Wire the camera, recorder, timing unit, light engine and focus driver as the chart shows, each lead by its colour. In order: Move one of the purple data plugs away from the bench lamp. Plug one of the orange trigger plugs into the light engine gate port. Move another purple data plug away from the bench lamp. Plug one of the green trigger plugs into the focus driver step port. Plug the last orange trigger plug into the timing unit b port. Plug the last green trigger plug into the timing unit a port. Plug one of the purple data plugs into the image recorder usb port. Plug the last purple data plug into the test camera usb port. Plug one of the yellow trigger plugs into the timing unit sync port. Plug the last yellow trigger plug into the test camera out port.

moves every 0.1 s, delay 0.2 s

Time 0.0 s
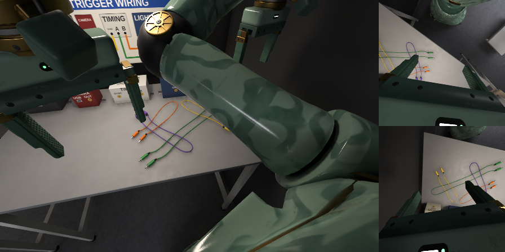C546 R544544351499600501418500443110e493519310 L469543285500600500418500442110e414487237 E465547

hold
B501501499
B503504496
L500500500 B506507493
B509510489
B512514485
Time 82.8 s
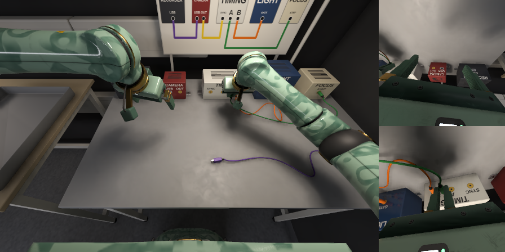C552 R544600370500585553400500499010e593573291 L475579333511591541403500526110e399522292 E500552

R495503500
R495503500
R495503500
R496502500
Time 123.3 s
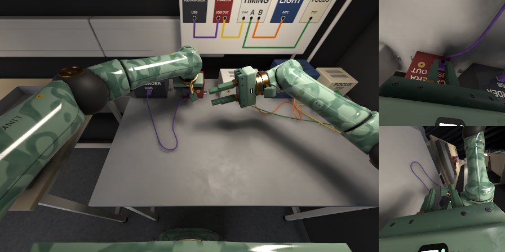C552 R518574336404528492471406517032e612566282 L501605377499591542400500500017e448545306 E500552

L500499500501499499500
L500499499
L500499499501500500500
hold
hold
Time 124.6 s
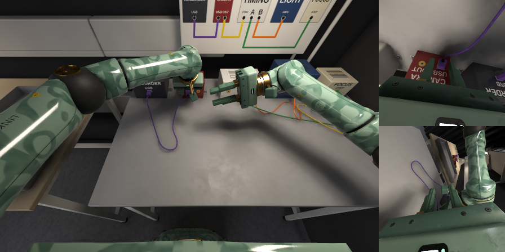C552 R519575336405530495470406518032e613566281 L501603376500590543400500499036e447544306 E500552

R546507496497523489500 L500463482
R551508495496525487500 L501461475
R553508495496527486500 L500465473
R555508495495527486500 L500472476
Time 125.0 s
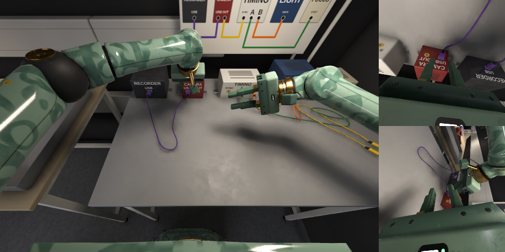C552 R536578335413544521464413533032e626558268 L501589370500590543400500499036e441537306 E500552

R557508494494527486500 L500480482e493482498
R559509493494527486500 L500486487
R559509492493526486500 L500491492
R559508491492526485500
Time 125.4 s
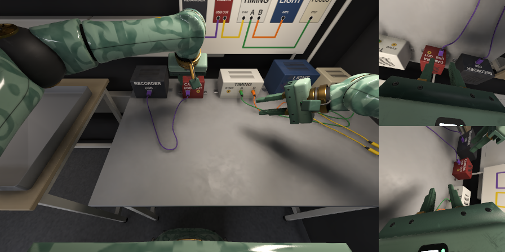C552 R561582333438563548464424554032e637545250 L501579361500590543400500499036e436528306 E500552

R560508491491526485500 L500499499
R561508490490526485500
R562508488489526486500
R563508487488526486500
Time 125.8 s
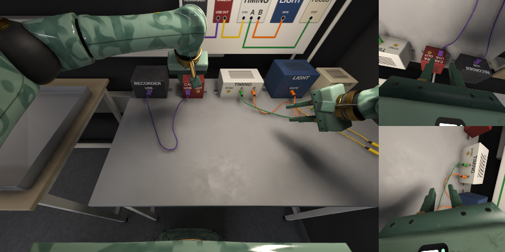C552 R586586329474578556474438574032e640538238 L501577359500590543400500499036e435526306 E500552

R563508486487525485500
R563508485486525486500
R563508484485524487503
R563508483483524487500
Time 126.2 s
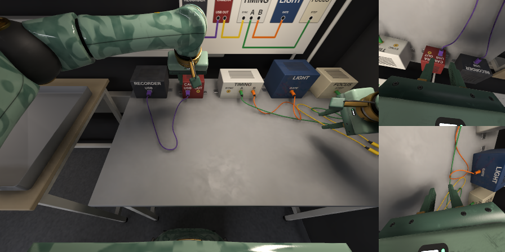C552 R613589323511589544495456590032e641536234 L501577359500590543400500499036e435526306 E500552

R562508482482523488500
R561508482481522489500
R560511481481521490500
R557516482481520492500e495511525
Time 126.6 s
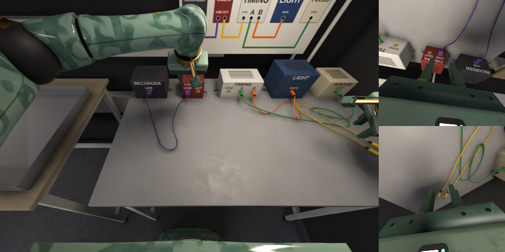C552 R641593316537592514521477595035e640538238 L501577359500590543400500499036e435526305 E500552

R547521485483517494500
R532523490488511496500
R517524493493505498500
R506520497497502499500 L499499499
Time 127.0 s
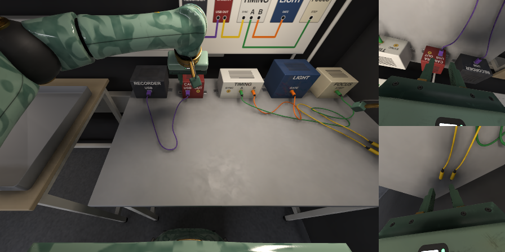C552 R663600310546587479546497589035e638543248 L501577359500590543400500499036e435526305 E500552

R500513500
hold
R499501500
hold
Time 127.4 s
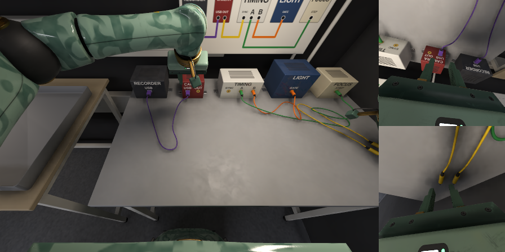C552 R666607309546585474549500587035e637546252 L501577359500590543400500499036e435526305 E500552

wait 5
R499500500
R499502501500499500500
R498503502
R498504503500498500500
R498504503
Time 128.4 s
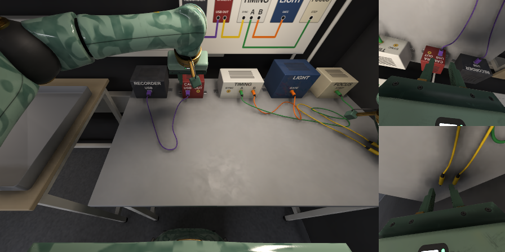C552 R666608309546585475548500588035e637546252 L501577359499590543400500499036e435526305 E500552

R499504502500499500500
R499504501
R499505500
R499505500
